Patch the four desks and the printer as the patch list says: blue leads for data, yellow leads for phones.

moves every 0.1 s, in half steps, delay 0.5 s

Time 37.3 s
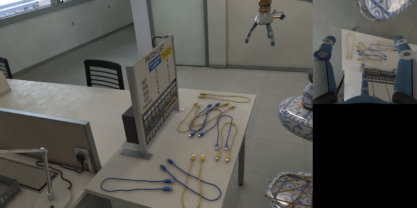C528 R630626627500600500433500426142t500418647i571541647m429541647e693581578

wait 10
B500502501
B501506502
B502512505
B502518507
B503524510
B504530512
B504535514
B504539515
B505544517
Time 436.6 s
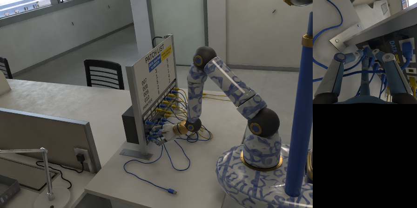C528 R473715552420547537515455588013t500485646i514508646m489507645e538606526

R530452492489500476500i498499500m495503502
R543440488489500476500i498499501m500500502
R552432480489504480500m504497501
R552430467490514484500i499501501
R543436454491526487500
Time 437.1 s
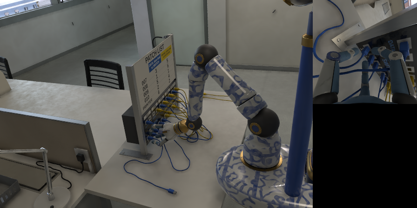C528 R475713551421550536513456589036t500475646i523513646m478513644e541602524

R519460451493536489500i501501500
R498484451493544494500
R489496453497546497500
R495500453500546500500
R505502456505542504500
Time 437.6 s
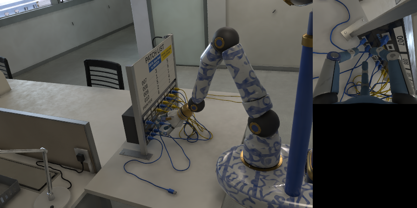C528 R486698547434567534510463592035t500475647i521512647m477514647e558582506

R512504466512534508500
R512504481514522508500
R507502490509512505500
R501500498504504501500
hold
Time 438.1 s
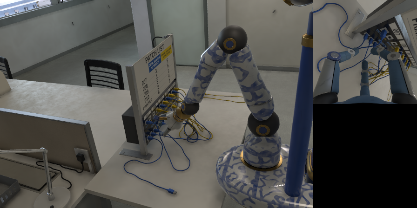C528 R489692535453571553542465584035t500475647i522513647m478513647e556578486

hold
R498502493500510500500
R494506486500524500500
R490510478500538500500
R487512473500548500500
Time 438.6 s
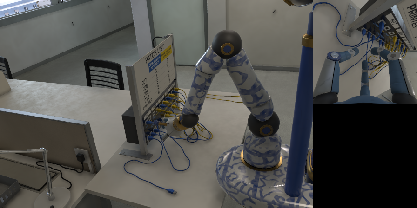C528 R491693531461564566559462572035t500475647i522513647m478513647e551579481

R485514468500558500500
R486518464500564500500
R486520462501568498500
R486518464501568498500
R486518464498566499500
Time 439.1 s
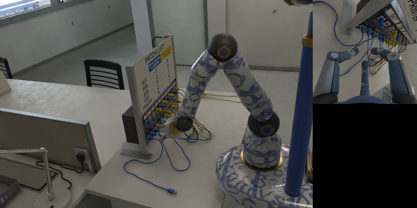C528 R490694528472563572569462561035t500475647i522513647m478513647e546582479

R487518467498568499500
R486518469500568500500
R485518468500566500500
R486516471498566501500
R488516471498566501500
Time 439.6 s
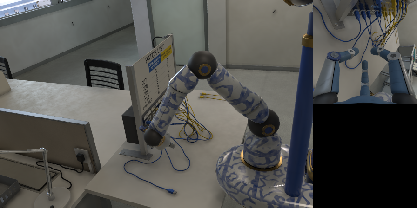C528 R488698519517563576591461512035t500475647i522513647m478513647e527594475

R488518471497566503500e469560553
R488518471497566503500e479556575
R489516474498568506500e488550580
R491516474498568506500e497544579
R492516472499568504500e505540579
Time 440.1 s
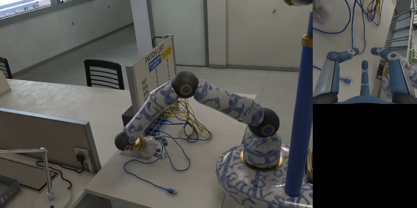C528 R485703509558563551581461456035t500475647i522513647m478513647e513612478

R492516472499568502500e511534574
R492518470500570500500e518534580
R494524471499566498500e525536585
R501544475495552494500e521544569
R508562480495534494500e513548548
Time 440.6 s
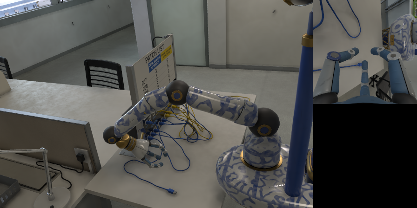C528 R483707499574566508542463418035t500475647i522513647m478513647e507626495

R511560484495518494500e509550534
R511546491497506495500e504546522
R507526496499502498500
hold
hold
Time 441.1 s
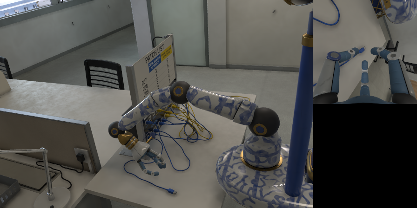C528 R481715490568565466490462408035t500475647i522513647m478513647e511637515

hold
R520514475t500502500i499499500m502499500e510502516
R537526453t500504499i495497498m504497499e515512527
R530530461t500501500i499499500m501499500e513522525
R514530481500502500500e507530517
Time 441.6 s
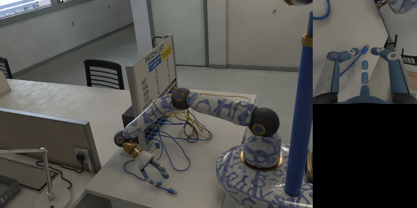C528 R483725488567562459481460410035t500475647i522513647m478513647e512646520

R504526493e503528509
R503518497e502524507
R501508498e501516504
R500504500
hold
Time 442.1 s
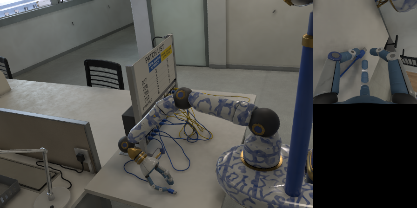C528 R489729481567562459482461410029t500477646i519511646m480511646e514648524

hold
R500506500t500503501i494497500m504497500
Rt500509501i490494500m509494500e501514504
R500508500t500509501m509493500e502520507
Rt500503499i492496496m506495497e504516507
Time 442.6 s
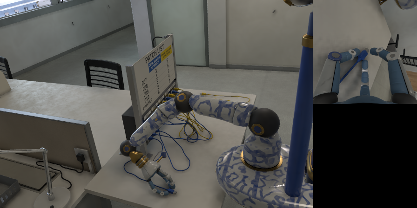C528 R489733480567562459481461410030t500478646i520511647m480512646e515653526

R501504498t500509494i484491489m515489489
Rt500517489i477487482m524483481
R500504500t500519489i480488484m524483481
Ri483490487m523482481
Ri485491489
Rt500518489i486491490
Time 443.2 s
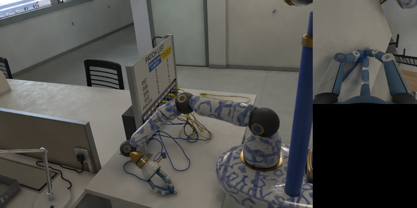C528 R489733480567562459481461410013t500487646i511506647m487510647e516655527

Ri487492491m523482481
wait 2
R500498500
R500492500i487492492m523481481
R502476501
R502464501t500516490i491494494m520481483
R500460500t500512493i496497498m515484488
R500464500
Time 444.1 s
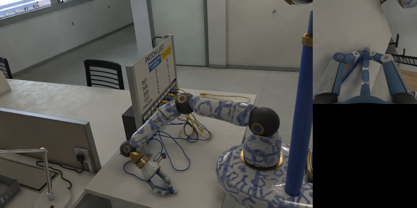C528 R489734480567562458481460410005t500487645i503502640m488509645e516656527

R500476500
Ri497498498m515484488
hold
hold
R496478501500498500500
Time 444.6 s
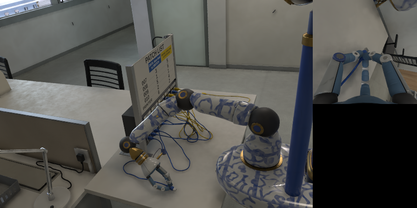C528 R489727480567562459481461410005t500487645i502501640m488509645e517651528

R489458501503494505500
R473454498507476512500
R459458498509456519500i497498499m515483488
R445466496509442519500t499515491i496497498m516482486e456486424
R438472498506434521500t499517490i494496496m519481484e458494418
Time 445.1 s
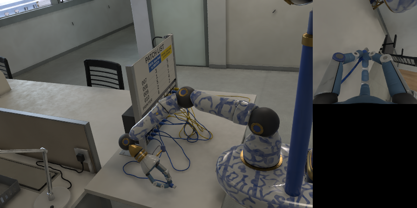C528 R489724480567562459481461410005t500486645i502501640m488508645e517649528

R434474499503432524500t499520488i492495494m521480481e463490422
R432474498502432528500t499521487i491494493m523479479e476480434
R431476500499430525500t499521487i491494494m523479480e481482438
R431476500497430518500t499521487e483480432
R435476501499430510500e483486430
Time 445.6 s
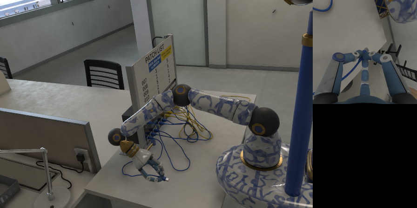C528 R481714481567572481512465407005t500486645i502501640m487508645e511642518

R439476501501430504500
R448478501501430502500t499521487i492495495
R454478501502430501500
R462476501507430498500
R471478500512430495500t499521487i493495495m523478479
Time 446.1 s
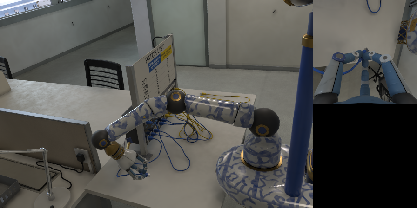C528 R462708482551584518570472434004t500486645i502501640m488508645e504638499

R484478499519432493500
R492478500525432495500t499522486
R502478499526432497500t499519488i497497498m520479482
R511478499523432499500t499517490i501499500m516481485
R516476501518434501500t499519489i498498499m519479483
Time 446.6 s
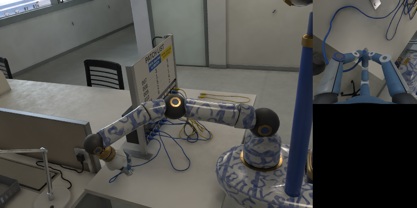C528 R448701482530584546595472489004t500486645i502501641m488508645e503636486

R520476502515434505500t499521487i495496497m522478480e545428539
R523478501511434505500t499522486i493496495m523477478e551432545
R521478500509432505500t499522486e559432547
R518478503506432502500t499521486e567434547
R515478505504434501500t499521487i494496496e573438549
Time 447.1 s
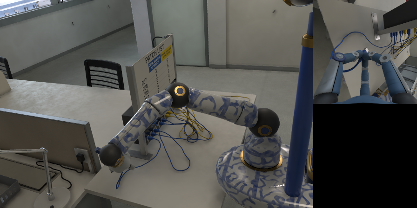C528 R445695483495571571584465542005t500486645i502501641m488508645e508622487

R509480505502442501500t499521487m522477479e570450546
R503482503500448500500t499520488e563462540
R499486504500460500500t499520488i495496497e549474531
R497490503500474500500t499521487
R496496501498486499500t499518489i498498499m520478481
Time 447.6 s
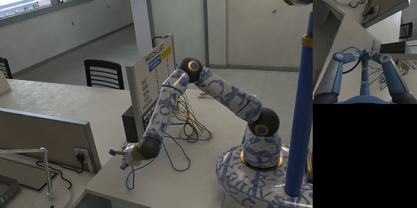C528 R448688483449562559545461580005t500487644i503501641m488508645e522603499

Rt499514492i503501502m516481486
Rt499515492
Rt499516491
Rt499516491i500499500
Rt499513493i502501501m513485489
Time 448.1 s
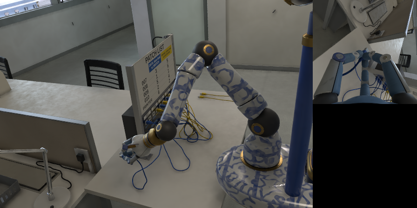C528 R449684483428561534509460591005t500487645i503501641m488508645e537594508

Rt499510495i504502502m510488492 B500499500
Rt499510495 B499495500
Ri495498496 B497488500
R501498502t499509495 B496481500
B495475500
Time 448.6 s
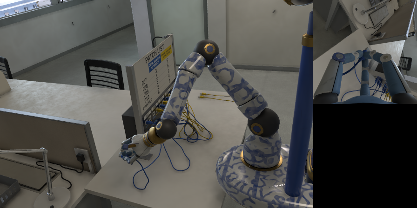C528 R448684483428562531506461592007t500486645i505502642m488508645e538594509

Rt499510495i499500500m510486492 B494469500
Rt499513494i497499499m513485490 B493464500
Rt499515492i495497497m515483488 B492459499
Rt499515492 B491455499
Rt499515492 B490451500
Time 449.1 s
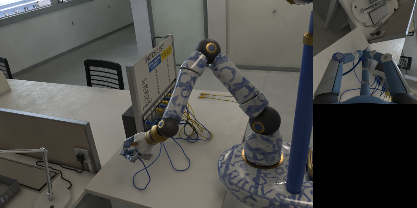C528 R451684487428562532507461592006t500486645i504502641m488508645e540594512

Rt499515492 B489448500
B489446500
B489445500
B489445500
Rt499515492i497497498 B489446499
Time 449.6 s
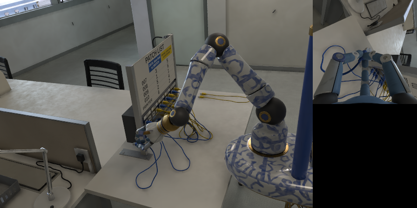C528 R463684504428562532507461592005t500486645i503501641m487508645e552594529

Rt499515491 B489446499
Rt499515491 B490449500
Rt499515491 B491452500
Rt499515492 B491456500
Rt499515492i498497499 B492460500
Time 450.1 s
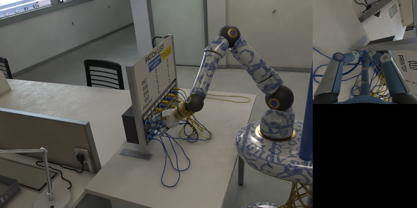C528 R481684528428562532507461592005t500486645i503501640m487508645e570594553

Rt499515492 B493465500
Rt499515491 B494470499
Rt499515491m515483487 B495476499
Rt499516491 B497482500
Rt499515491 B498489500
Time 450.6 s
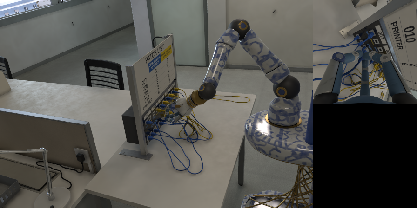C528 R497684551428562532507461592005t500486645i503501640m487508645e586594576

Rt499515491
Rt499515491
Rt499516491i498498498
Rt499516491m515482487
Rt498516491
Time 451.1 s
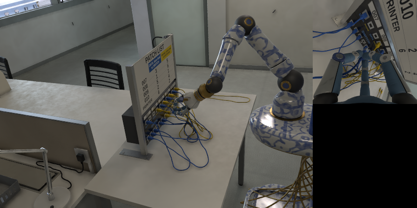C528 R506684564428562532507461592005t500486645i503501641m487508645e595594589

Rt498516491
Rt498516491i499498499
Rt498516491
Rt498516491
Rt498516491
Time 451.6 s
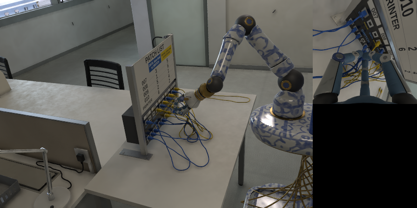C528 R506684564428562532507461592005t500486645i503501641m487508645e596594589

Rt498516491
R499500496503502505500t498516491
R493500494507504512500t498516491
R470508502508504515500t498516491
R448518514507504512500t498516491
R439524523505502510500t498517490i498497498m517481486
R440524526504500507500t498519489i495496497m519480484
R449520524t498521487i493494495m522479481e473538515
R461516520501498502500t498522486i492494494m523478480
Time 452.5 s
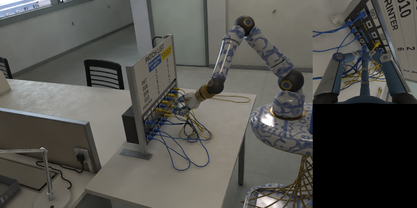C528 R506684564426558534510459591006t500486645i503501641m487508645e594595588

R473510513t498522486
R483506507501500502500t498519489i495496496m520479482
Rt498514493i500499500m515482487
Rt498514492
Rt498516491
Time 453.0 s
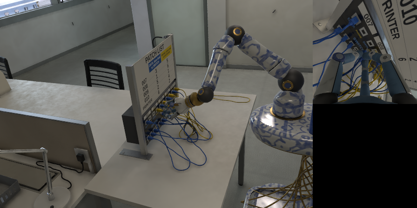C528 R491689569422550538515456589005t500486644i503500641m488508645e583605590

Rt498516491
R498500501t498516491
R493500510500498500500t498516491
R490500520t498516491
R490500518t498516491
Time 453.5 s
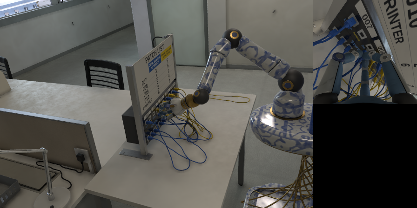C528 R487691571422549538515456588005t500486645i503500641m488508645e581608591

R491500508t498516491
R491500503t498516491
R490500505t498516491
R491500503t498516491
R493498502t499516491i491497494m517483486
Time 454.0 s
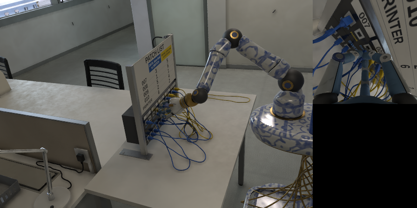C528 R485691574421549538515456588005t500486645i503500641m488508645e582609592

R495498503t499513493i494499497m514485489
Rt499510495i501502501m510488492
Rt499512494i498500500m513486491
R498500501500500500500t499514492i495498497m515484488
Rt499518490i491495493m519482485
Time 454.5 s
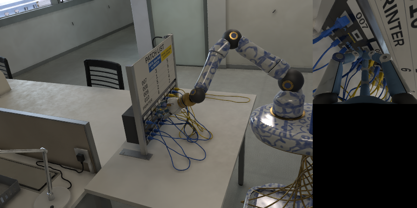C528 R483691575421549537515456588005t500486645i503499640m488508645e581610592

R491498503t499520489i489494491m522481483
R488498507t499520488i488493490m523481482
R487500509t499520488i489493491
R489502507t499520488
Rt499520488
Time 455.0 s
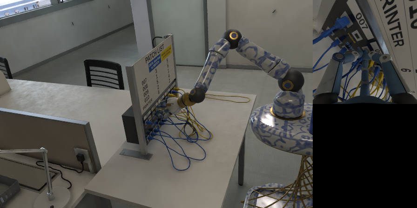C528 R482691575421549537514456589005t500486645i502500640m487508645e581610592

R490502505t499520488i490493492
R488500507t499520488
Rt499520488
Rt499520488
Rt499520488
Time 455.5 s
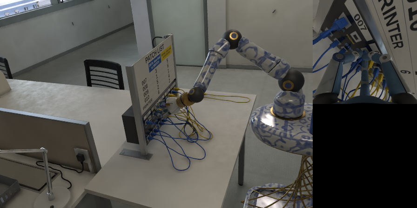C528 R481691575421549537514456589004t500486645i501500639m487507645e581610592

Rt499521488i491492492m523482482
Rt499521487
Rt499521487
Rt499520487
Rt499516491i493494494m518486487
R492502506t500505497i498498498m507495496
R497502503t500499500i501500500m500500501
R499502502t500499500i501501500m499501500
R502502501i501501500
R511500497
R519500493
R524502490501498502500
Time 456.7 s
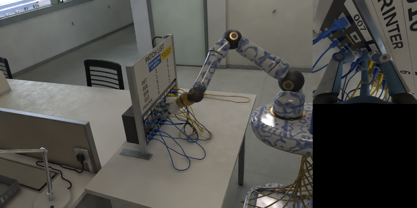C528 R481691575422550537514456589005t500486645i501499639m487507645e581610592

R522506490m500498500
R512506495501498502500t500500501i506504503m500499500
R504506499501500502500t500498501i510506505m499500501
Rt500497501i511507506m499501501
Rt500497501i509506505m498501501
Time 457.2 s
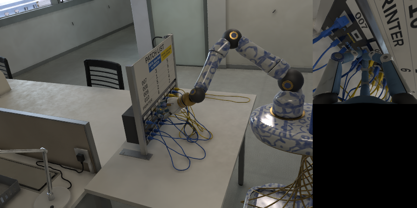C528 R483691575421549537514456589008t500484645i502500639m486509645e581609592

hold
Ri503503502
Rt500502500i499500501m502499500
Rt500504500i497499500m504498500
Rt500504500i496498500
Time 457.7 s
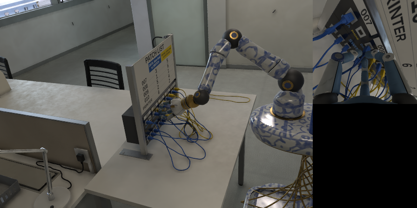C528 R486693573420547537514455588015t500483646i510505643m485508646e581609592

Rt500504500i496498500m504498500
Rt500504500i497498500m504498500
Rt500504499i496497498m505498498
Rt500501500i499499500m501500500
Rt500503499i495497498m505497498
Rt500509496i489494494m511493494
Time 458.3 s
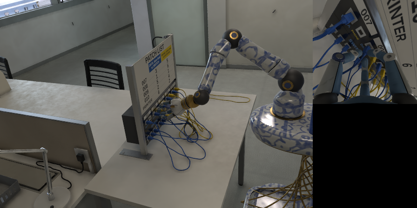C528 R486693573420547537514455588015t500485646i513508646m487507646e581609592

Rt500515492i482490488m518489488
Rt500513493i486492491m516490489
Rt500508496i494497497m510494494
R498500501t500503499i500500501m504497498
R493500504
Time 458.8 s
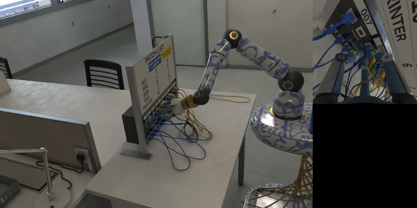C528 R486693573420547537514455588006t500488646i509505646m490506646e581609592

R490500505t500504498
R488500507502500501500
R487500509
R487500509i500501500m504497498
R485500508t500503499m504497498
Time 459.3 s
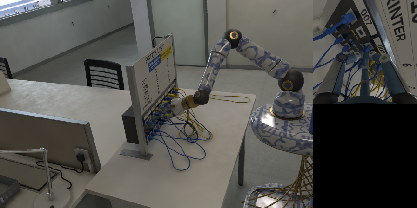C528 R486692573420547537514455588000t500490646i503501643m493505645e581609592

R485502508i501502501
R485502508i501501501
R485502508t500505498i500501501m507496497
hold
hold
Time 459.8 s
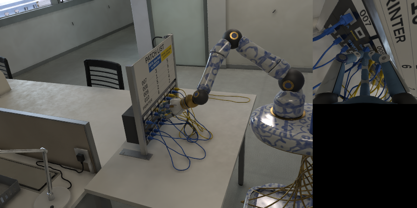C528 R485692574420547537514455588000t500490646i503501643m491505646e581609592

R483502509
hold
R480502511
hold
Rt500504498i502501502
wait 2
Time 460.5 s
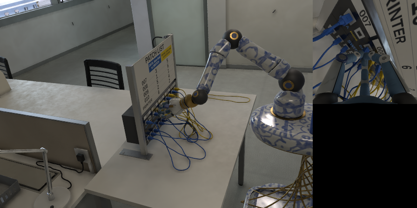C528 R485692574420547537514455588000t500490646i502501642m490506646e581610592

R478502510
R478502512t500505498i501501501
R478502512
R475502513m509496496
hold
R484504510i502500502
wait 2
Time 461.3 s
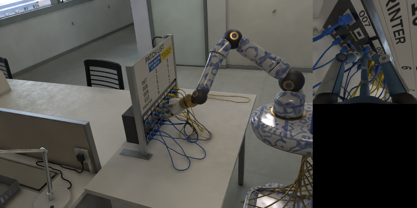C528 R484692574420547537514455588000t500489646i501501641m489505647e581610592

R489504507t500503499i504501503m507496496
R494504505t500496500i511505504m500500498
R499504504t500488501i518509505m492504499
R501504502t500486501i520511505m489506500
R502500501t500488501i522512506
R504498499t500495500i520511506m492504501
R514496494499500498500i506503502m493503501
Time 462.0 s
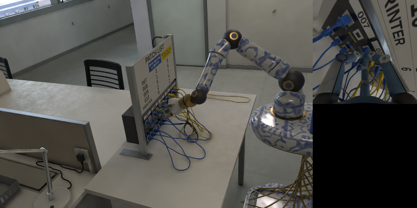C528 R483692575420547537514455588001t500490646i501502641m489507647e581610592

R527490487497500495500i499500500m494503501e514484502
R544484478496500493500e523472499
R562476473495500490500m499501501e534456491
R583472475495500488500m502499500e552442488
R593476488497502491500e559442491
